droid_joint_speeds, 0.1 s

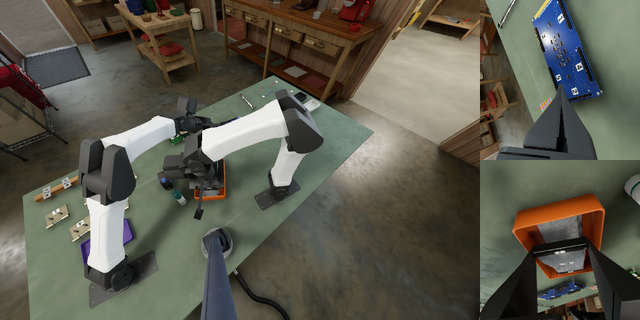R joints 68 -1 115 64 110 92, 181 -53 75, 33 -11 -94, 41 91 4, 67. L joints 48 43 69 23 88 95, 444 -194 97, 45 -55 -70, -54 46 -71, 0. Camera -97 -34 634, 50 -27 -83, -48 -88 0

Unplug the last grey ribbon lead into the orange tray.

[-0.01, 0.31, 0.23, -0.38, -0.06, -0.02, 0.24, 0.00, 0.00, 0.00, 0.00, 0.00, 0.00, 1.00]
